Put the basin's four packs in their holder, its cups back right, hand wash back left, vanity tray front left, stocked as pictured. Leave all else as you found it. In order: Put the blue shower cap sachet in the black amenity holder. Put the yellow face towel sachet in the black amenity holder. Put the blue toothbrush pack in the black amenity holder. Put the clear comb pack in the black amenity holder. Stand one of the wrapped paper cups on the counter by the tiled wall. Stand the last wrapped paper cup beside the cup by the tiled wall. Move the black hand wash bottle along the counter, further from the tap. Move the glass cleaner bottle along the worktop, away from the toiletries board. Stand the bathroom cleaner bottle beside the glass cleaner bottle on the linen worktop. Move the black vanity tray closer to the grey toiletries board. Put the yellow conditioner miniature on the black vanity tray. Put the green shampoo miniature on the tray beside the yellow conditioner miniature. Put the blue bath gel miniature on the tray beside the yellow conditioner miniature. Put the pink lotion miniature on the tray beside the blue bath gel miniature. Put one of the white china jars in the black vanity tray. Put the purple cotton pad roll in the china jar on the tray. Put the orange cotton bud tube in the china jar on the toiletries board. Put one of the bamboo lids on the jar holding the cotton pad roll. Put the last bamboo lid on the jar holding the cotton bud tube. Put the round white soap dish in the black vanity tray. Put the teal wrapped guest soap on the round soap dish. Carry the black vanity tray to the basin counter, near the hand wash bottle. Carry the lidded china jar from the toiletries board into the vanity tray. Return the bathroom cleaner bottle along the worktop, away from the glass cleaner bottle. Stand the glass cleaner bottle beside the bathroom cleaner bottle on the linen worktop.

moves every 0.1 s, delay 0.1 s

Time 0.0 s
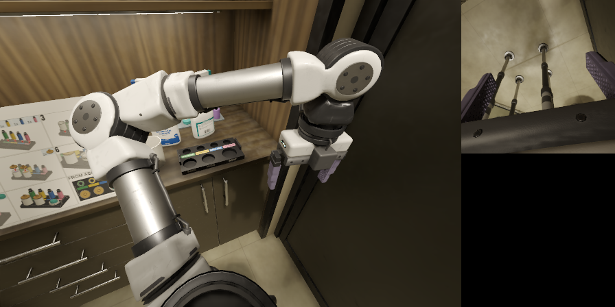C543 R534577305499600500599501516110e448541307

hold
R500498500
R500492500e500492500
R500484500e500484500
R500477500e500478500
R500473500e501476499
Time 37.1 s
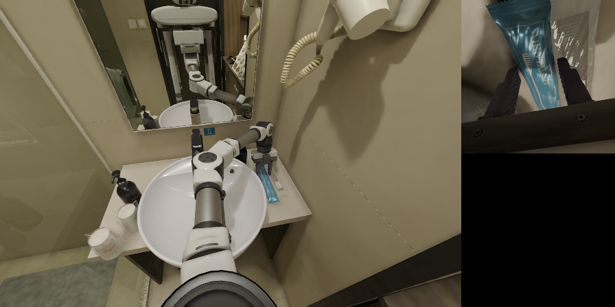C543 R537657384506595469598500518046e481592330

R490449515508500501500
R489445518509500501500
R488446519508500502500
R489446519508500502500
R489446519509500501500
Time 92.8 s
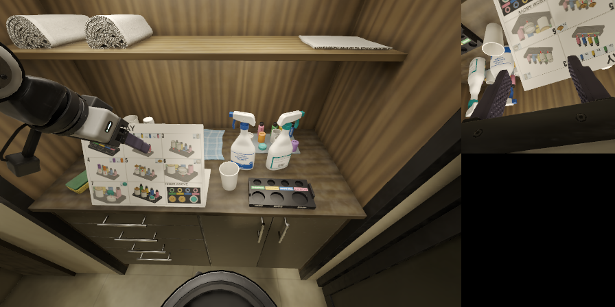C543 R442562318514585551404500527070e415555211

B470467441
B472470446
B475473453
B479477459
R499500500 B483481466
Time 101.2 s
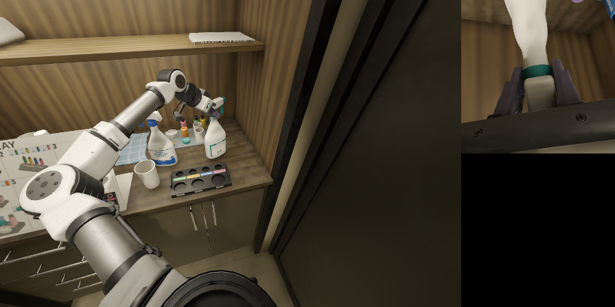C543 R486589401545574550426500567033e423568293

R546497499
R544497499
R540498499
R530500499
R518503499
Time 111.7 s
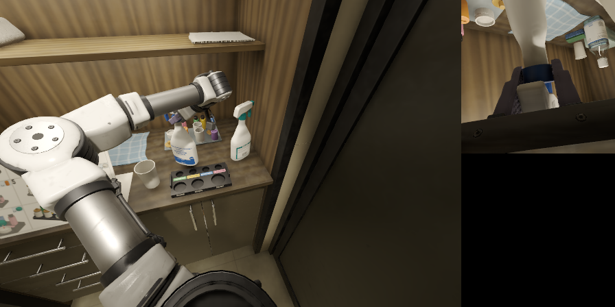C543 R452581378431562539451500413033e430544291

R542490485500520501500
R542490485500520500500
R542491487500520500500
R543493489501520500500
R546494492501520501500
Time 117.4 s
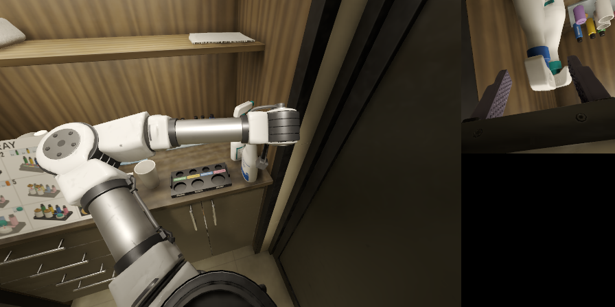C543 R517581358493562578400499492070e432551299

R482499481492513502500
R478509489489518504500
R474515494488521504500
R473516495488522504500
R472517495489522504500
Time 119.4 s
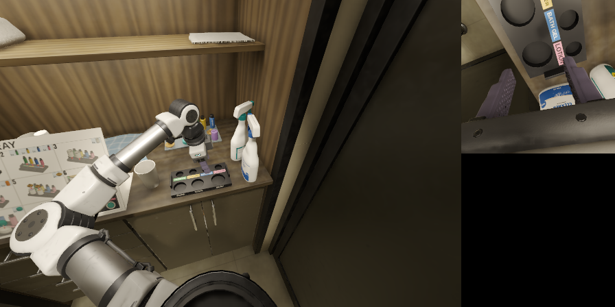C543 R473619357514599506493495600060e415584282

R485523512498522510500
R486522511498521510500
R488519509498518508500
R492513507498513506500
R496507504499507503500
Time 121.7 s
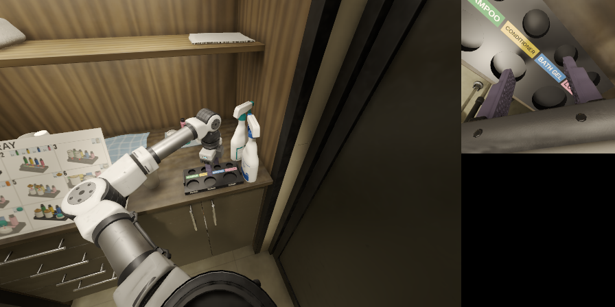C543 R479635366499600499529501596060e424586297

R501517500
R500515500
R499514500501501500500
R499508500
hold
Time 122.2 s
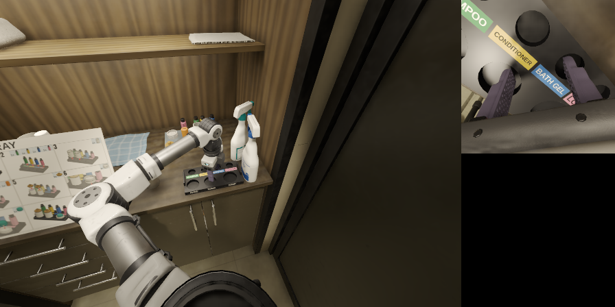C543 R479642366500600500530500595060e424589296

hold
R501500500500500500471
hold
hold
hold
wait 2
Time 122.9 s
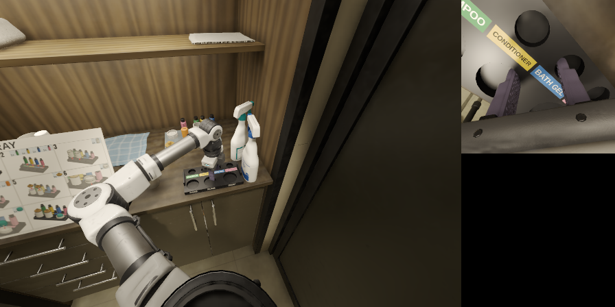C543 R480642366500600500529500596042e424589296

R499500500
R499500500500501500500
hold
hold
R492493499
R483486500500500500500
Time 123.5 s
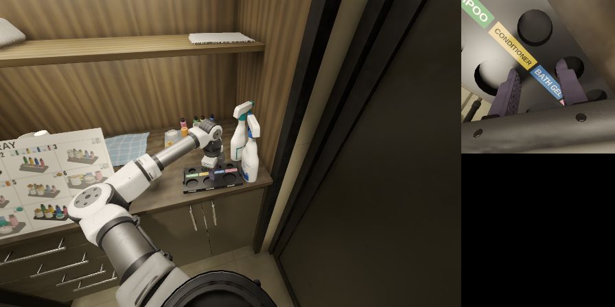C543 R477641366500600500530500595041e424589295

R471484504500499500500
R463486511500498500500
R463491525
R470495538
R477497545
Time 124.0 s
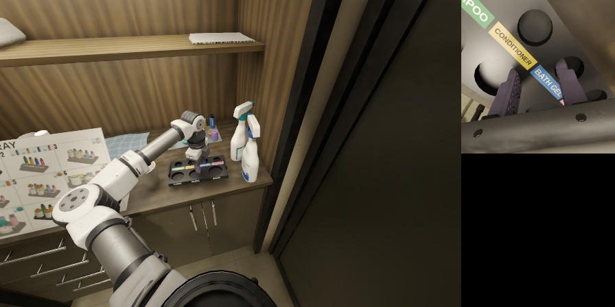C543 R461637378501600499528500596041e423585295

R480497546500499501500
R482498542
R485501536
R490506525
R495510514
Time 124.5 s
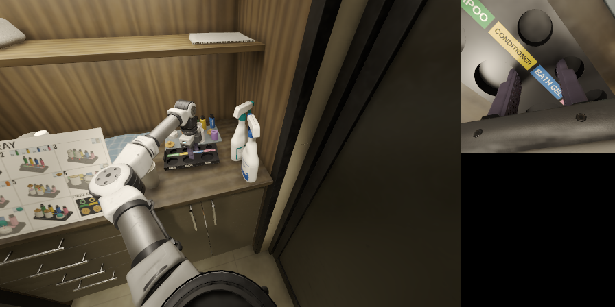C543 R453638395500600499527501596041e434583307

R498508506
hold
hold
hold
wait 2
R500501500
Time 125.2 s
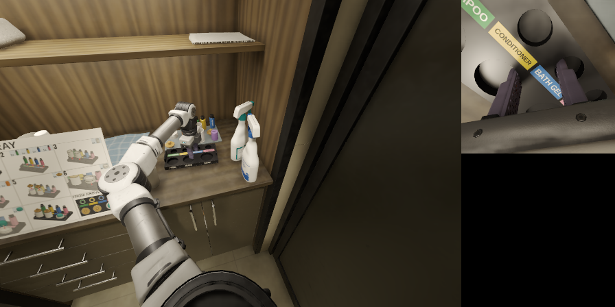C543 R452640396500600500527500596041e435584308

R500503500
R500504499
R500504499
R500504499
R500498500
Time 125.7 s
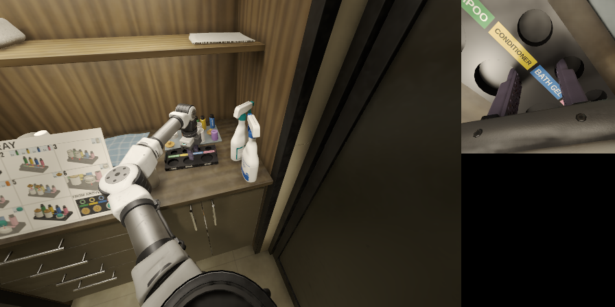C543 R452642397500600500527500596041e435586309

hold
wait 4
R501499500
hold
R500500499
hold
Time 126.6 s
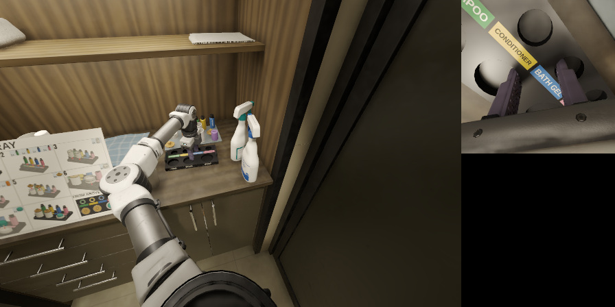C543 R452642397500600500527500596041e435585308

hold
R500501500500500500517
hold
hold
hold
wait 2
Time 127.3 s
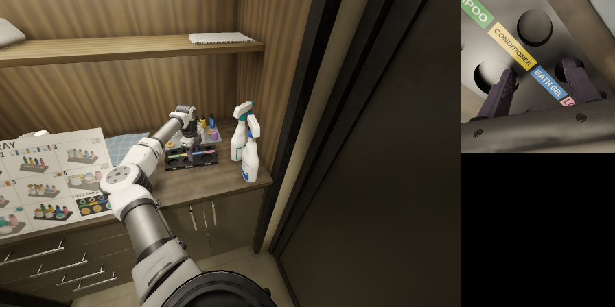C543 R452643397500600500527500596058e435586309

R500493500
R500481500
R500471495
R499467487
R497469474
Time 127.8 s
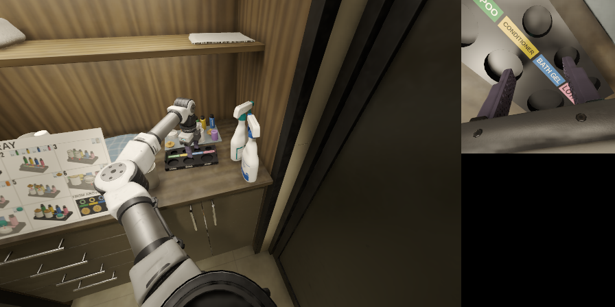C543 R452631393500600500527500596058e433580307

R495472461
R493475453
R492476450
R490479448
R488481448e474487453
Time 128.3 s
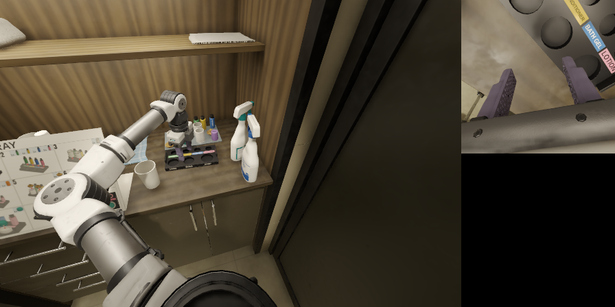C543 R449619371500600500528500596058e418575287

R485485448500501500500e477483451
R482488447e480488450
R480492447499502499488e482496447
R478494448499502499500e486498448
R477495449499502500500e490488444
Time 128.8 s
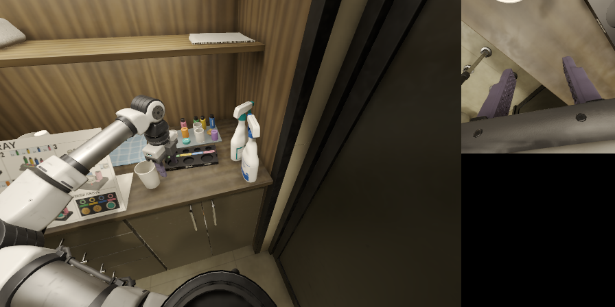C543 R440613343500600501530499595058e408570260

R477496449499502500500e494485442
R480497455
R485497465500501499500
R490498479500501500500
R496499491
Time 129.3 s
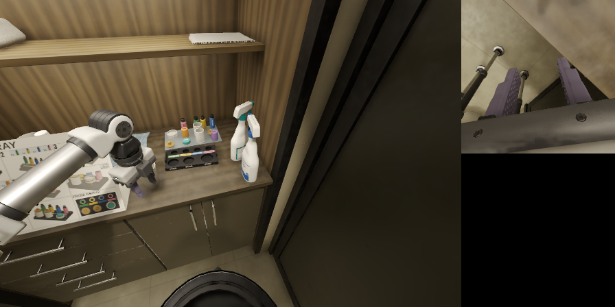C543 R431611323500600501532499595046e407567237

hold
hold
hold
hold
B501500500
B510499499
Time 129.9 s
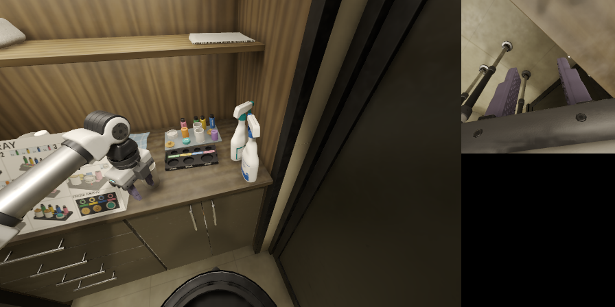C543 R431611322500600501532500595046e407567237

B525498498
B539496497
B544496496
B539496496
B525498498
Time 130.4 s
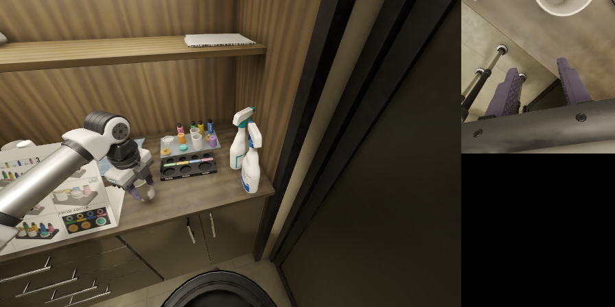C543 R431612322500600500532500595046e407567235

B512499499
B514500499
B528499499
B545498498
B554498497
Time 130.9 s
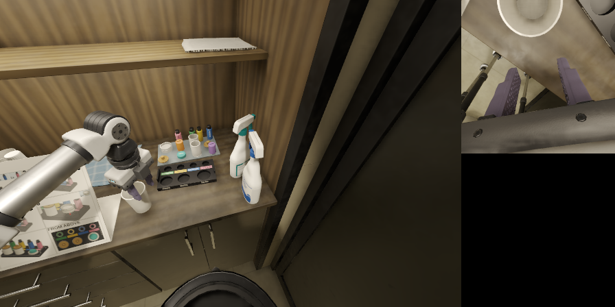C543 R431611322500600501532499595046e407567234

B554498497
B546498497
B532499498
R500499499 B514500499
hold
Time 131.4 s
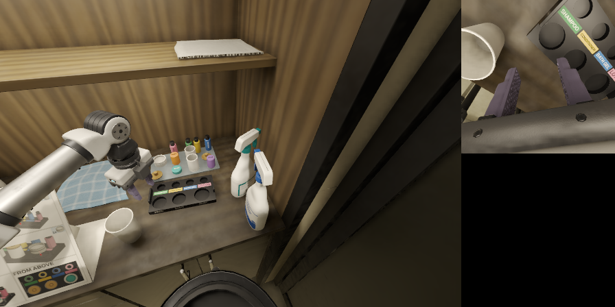C543 R431612322500600500532500595046e407567236

hold
hold
hold
hold
hold
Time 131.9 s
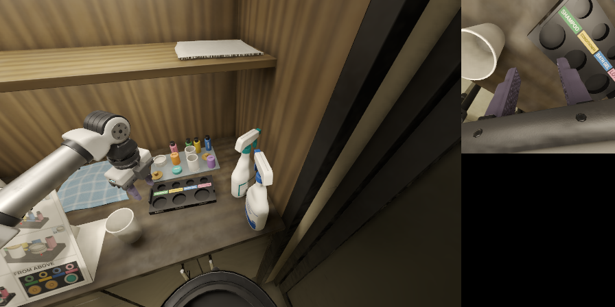C543 R431611322500600501532500595046e407567237

R504502512
R509505526
R513508539
R515508546500499500500
R516507547500495500500
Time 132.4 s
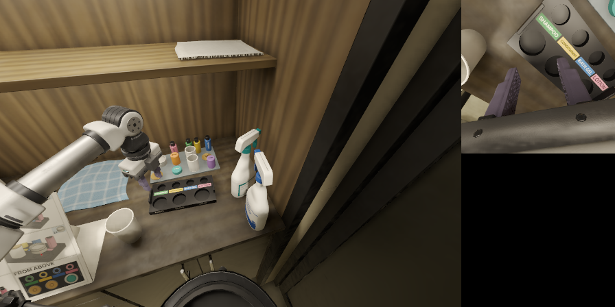C543 R436614337500600500532500595046e407567253

R515505544500489500500
R513502540501485500500
R512501537501482500500
R512500536501481500500
R512500536500481500500
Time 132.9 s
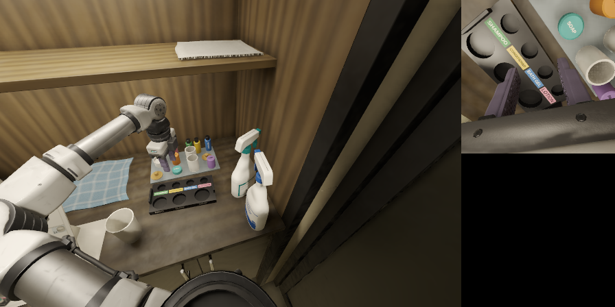C543 R443615360500600500502500600046e413565274

R512500536500482500500
R512500536501482500500
R512500536501481500500
R512499537501482500500
R513500539500484500500
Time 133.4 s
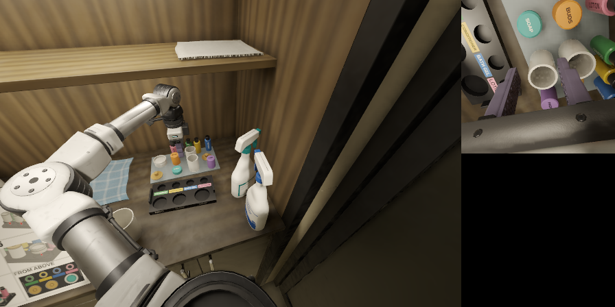C543 R449615380500600500469500595046e423564292

R514500542500488500500
R515500546501493500500
R515500547
R513500540
R510500529
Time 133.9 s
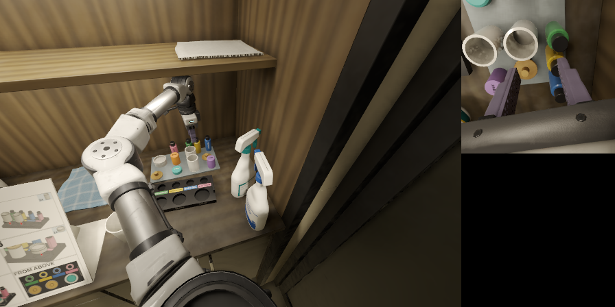C543 R456615401500600500460500592046e441566312

R504500515
hold
R499500500
hold
R500502500
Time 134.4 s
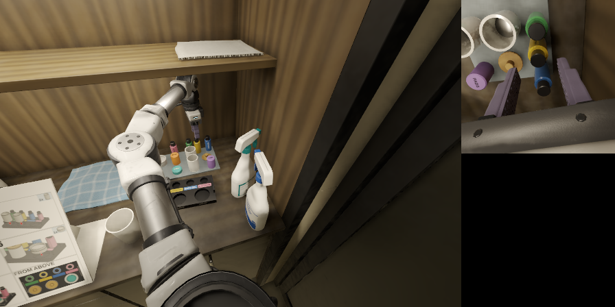C543 R457615404500600500461500592046e445566315

R499511500
R499521499
R499527500
R500529500
R500526500
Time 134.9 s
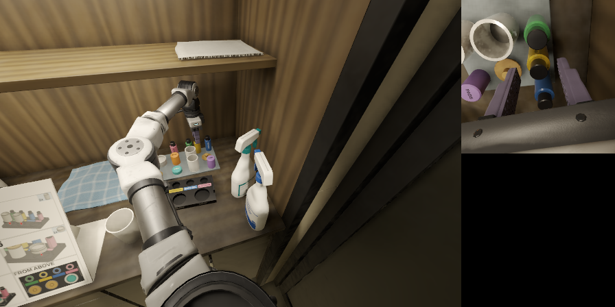C543 R456627404500600500461500592046e444571315

R500523499
R500513500
hold
hold
R500500500500500500479
hold
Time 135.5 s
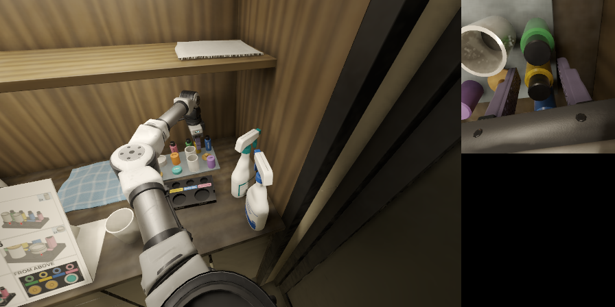C543 R456632404500600500461500592046e443574315

hold
hold
hold
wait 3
R502489496500502500500
R506479490500505500500
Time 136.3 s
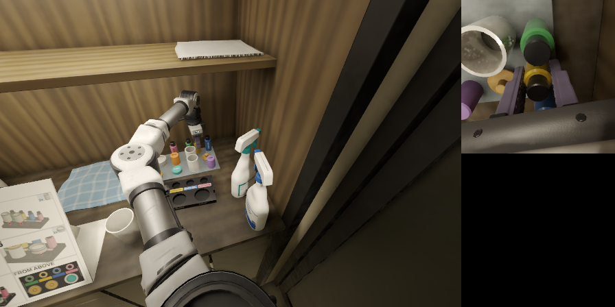C543 R457632404500600500461500592029e443573314

R513470479500510500500
R519467469500514500500
R519468461499516499500
R514471456499517499500
R506479452499518500500
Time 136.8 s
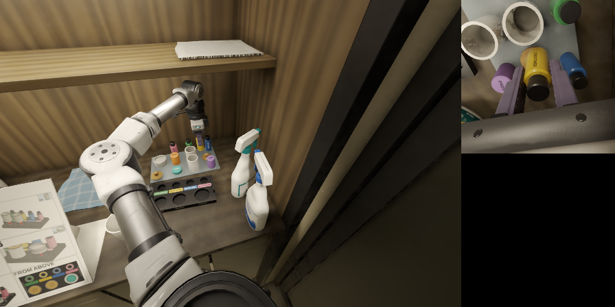C543 R465615387500600501485499599029e432564303

R498486448499518500500
R489496448499518500500
R481504450499518500500
R475513456499518499500
R470520463499519499500
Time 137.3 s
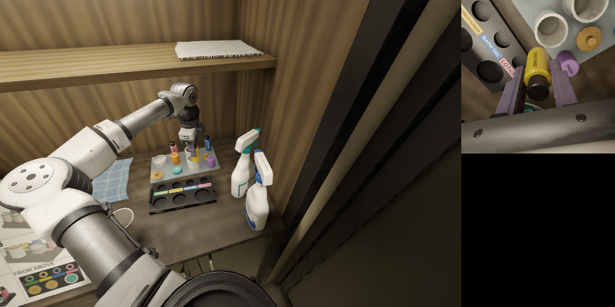C543 R460613363499600501514499599029e417564282

R465527471499519500500e480521464
R464529478500518501500e484522468
R470525485500514500500
R478518490500510500500
R489510495
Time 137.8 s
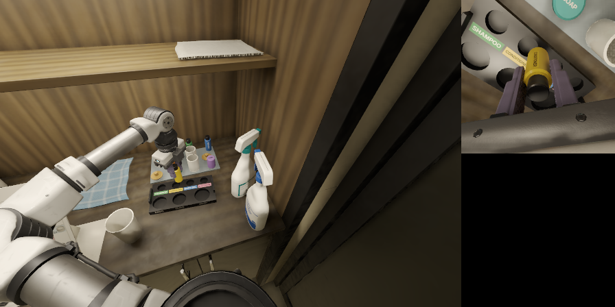C543 R444625351501600500543499590029e409573267

hold
R500500500
hold
hold
R500502500
R501504499
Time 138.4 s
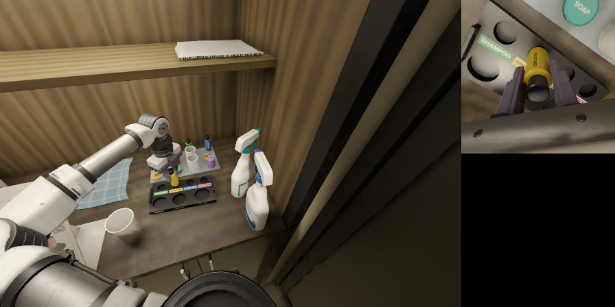C543 R442628350500600500545500589029e409573266

R501505499
R501505500
R500505500
R500505500
R500505500
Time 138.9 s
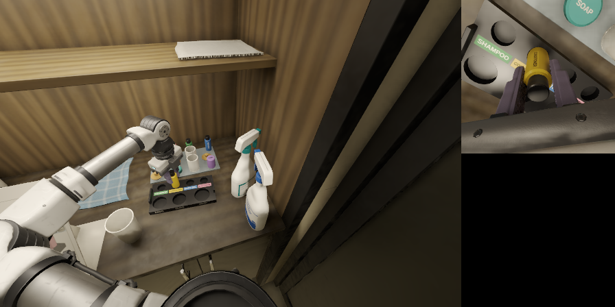C543 R442630350500600500545500589029e409575266

R500505500
R500505500
R500505500
R500503500
hold
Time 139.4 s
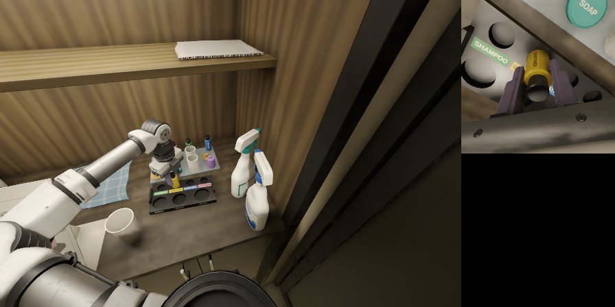C543 R442633350500600500545499589029e409576266

R500500500
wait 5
R500500500500501500510
R500500499500501500509
hold
R500500500
hold
hold
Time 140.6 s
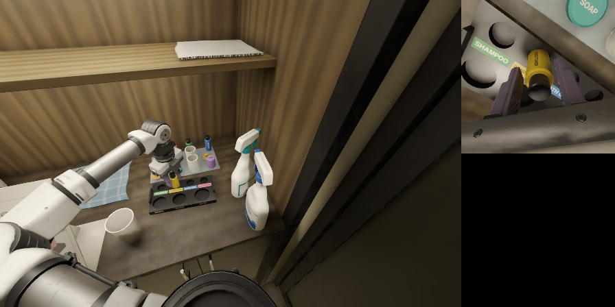C543 R442633350500600500546499589038e409576266

R500495500
R500481500
R500466502
R501455505
R502455515
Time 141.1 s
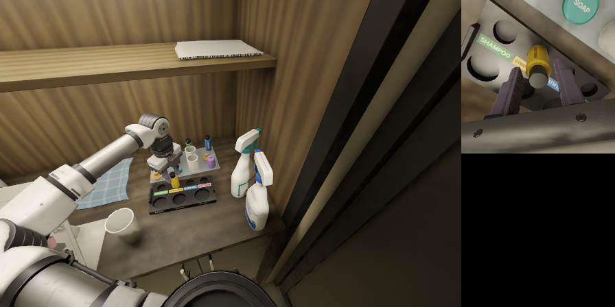C543 R442623350500600501546499589038e410569267

R504470534499503500500
R506487550499505500500
R507498557500506500500
R506500557500506501508
R506501557500506501500
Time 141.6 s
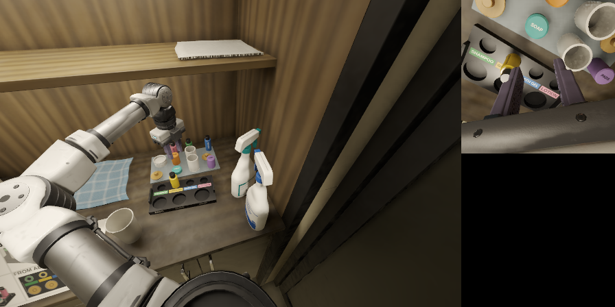C543 R445612371501600499552500585038e421565289

R506502558501506501500
R506504558501506501500
R505508550501505501500
R503516533501503501500
R500519516
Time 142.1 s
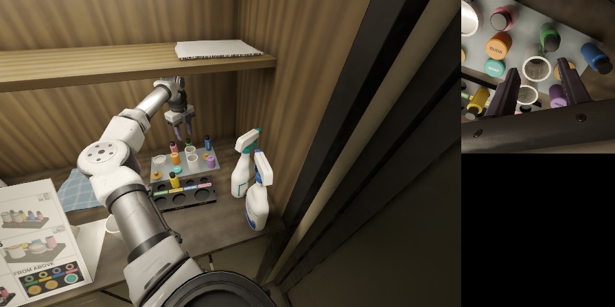C543 R447615400500600499560500580046e440567311

R499513506
hold
hold
hold
hold
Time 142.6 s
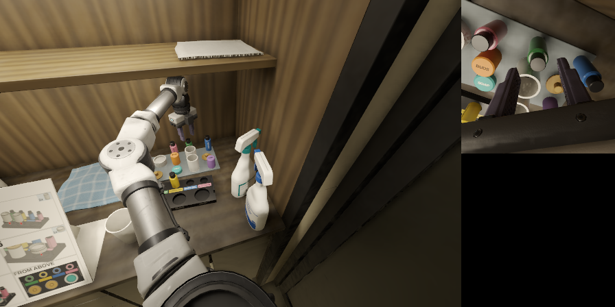C543 R447618402500600500560500580046e441569312

hold
R499500500
hold
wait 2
R500509500
R500519500
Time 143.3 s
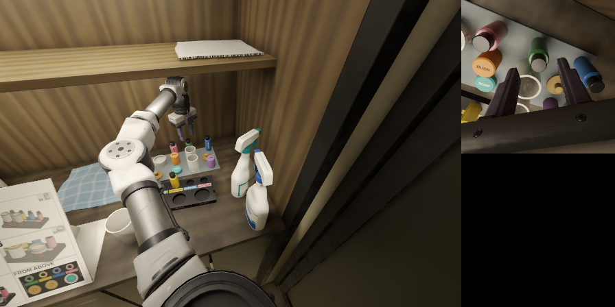C543 R447619402500600500560500580046e441570312

R500525500
R500525501
R500523500
R500519500
R500511500
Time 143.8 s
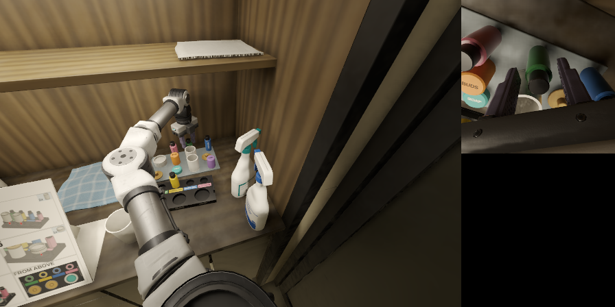C543 R447632402500600500560500580046e440575312

hold
hold
R500500500500500500479
hold
hold
hold
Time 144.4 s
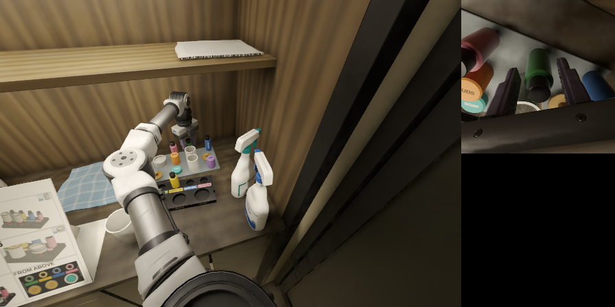C543 R447632402500600500560500580029e440576312

hold
hold
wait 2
R500486500
R500471500
R500455500
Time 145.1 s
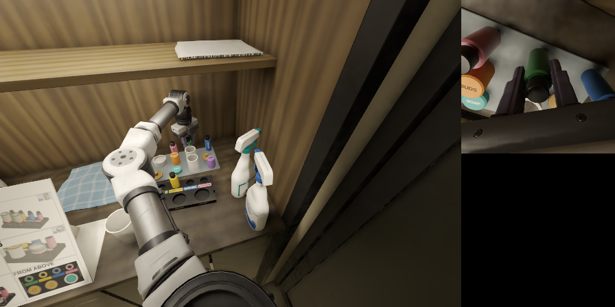C543 R447627402500600500560500580029e440573312

R499450497
R494460482500498499500
R487477465500496499500
R483490453499496500500
R482496448499496500500
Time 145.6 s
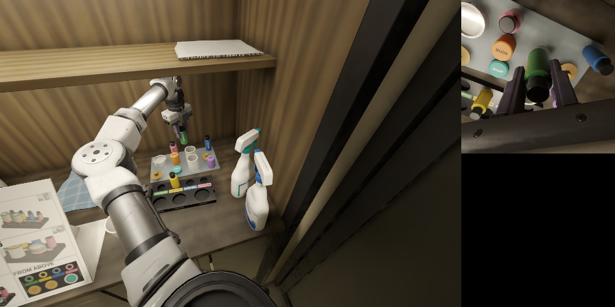C543 R443610390500600500557500582029e430564301

R482500446499495499500
R481501446499495499500
R481501446499495500500
R481501446500495500500e474505448
R482502446500495499500e478506449
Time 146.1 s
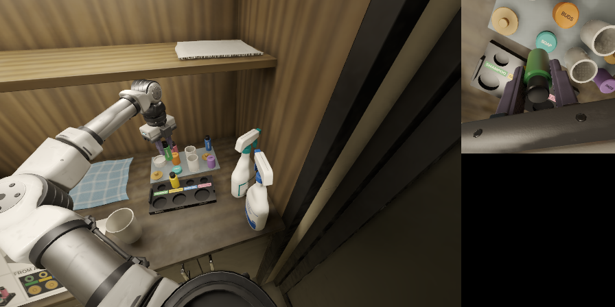C543 R433610362499600500550500587029e414564275

R483507449499495499500
R488524465
R494541483
R499543496
R500532499
